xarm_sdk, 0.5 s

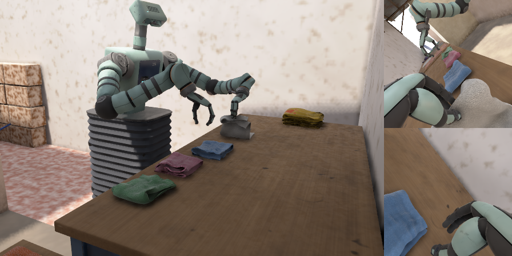R 546 -304 947, 0 0 -100, 99 15 0, 32, tips 13 17 105, 18 62 105, 4 61 105. L 563 29 907, 1 -23 -97, -3 97 -23, 8, tips 13 -28 105, 18 -49 106, 3 -48 106. Base. Camera 1004 -1350 1214, -42 87 -25, 90 44 1
right.set_servo_cartesian([546.0, -303.5, 946.6, 179.9, -0.2, 98.8])
right.set_gripper_position(335)
right.move_thumb(12.8, 17.2, 104.7)
right.move_index(17.8, 61.6, 105.1)
right.move_middle(3.8, 61.3, 105.5)
left.set_servo_cartesian([563.0, 28.8, 907.0, -166.8, -0.1, -178.2])
left.set_gripper_position(84)
left.move_thumb(12.7, -27.9, 105.2)
left.move_index(17.7, -48.7, 105.6)
left.move_middle(3.4, -48.4, 105.9)
base.move(0.0, 0.0, 0.0)

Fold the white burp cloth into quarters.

right.set_servo_cartesian([546.0, -303.4, 946.6, 180.0, -0.1, 98.8])
right.set_gripper_position(336)
right.move_thumb(12.9, 17.0, 104.8)
right.move_index(17.5, 61.7, 105.3)
right.move_middle(3.8, 61.1, 105.2)
left.set_servo_cartesian([561.9, 72.0, 886.4, -161.3, 0.1, -178.2])
left.set_gripper_position(0)
left.move_thumb(12.8, -31.9, 104.1)
left.move_index(17.3, -45.4, 104.7)
left.move_middle(3.6, -45.9, 104.7)
base.move(0.0, 0.3, 0.0)
